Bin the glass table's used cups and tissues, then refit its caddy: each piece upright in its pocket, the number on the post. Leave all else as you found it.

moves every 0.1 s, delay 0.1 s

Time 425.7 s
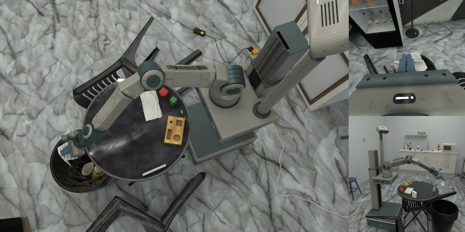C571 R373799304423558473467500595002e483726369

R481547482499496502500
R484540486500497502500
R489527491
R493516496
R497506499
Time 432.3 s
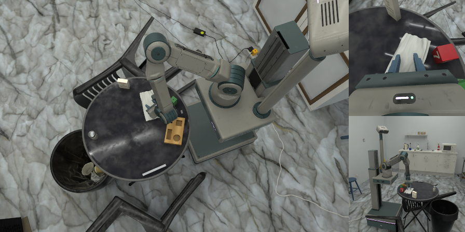C571 R473829380454571554576500565036e489711391

hold
hold
R500503500
R500509500
R500512500
R500508500
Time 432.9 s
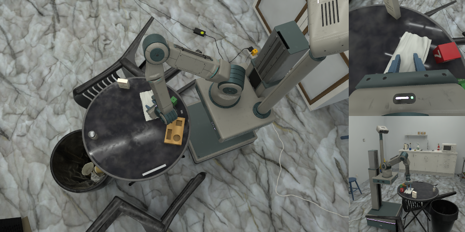C571 R474831380454571554576500565036e488713391

R500503500
hold
R500502500500500499490
R500502500500500499490
R500502500499500500490
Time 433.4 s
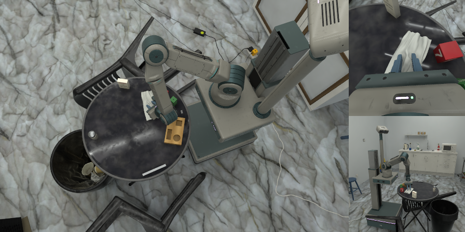C571 R474832380454571554576500565026e487714390

R500501500499500500490
R500501500500500499490
R500502500500500499492
R500501500500500500493
R500501500499500500495
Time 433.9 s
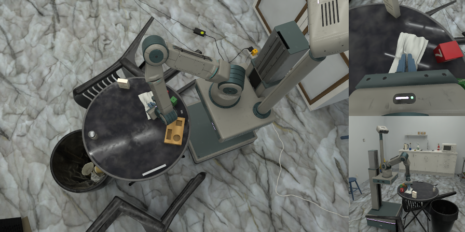C571 R474832380454571554576500565005e487714390

hold
R500502500
hold
hold
R500501500
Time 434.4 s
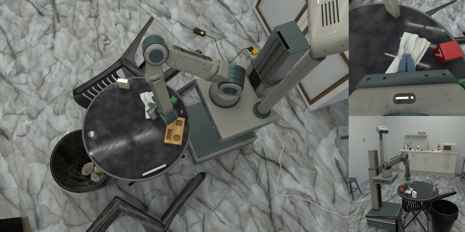C571 R474832380454571554576501564002e487714390

hold
hold
hold
Re498509513
R500500500
R500491501
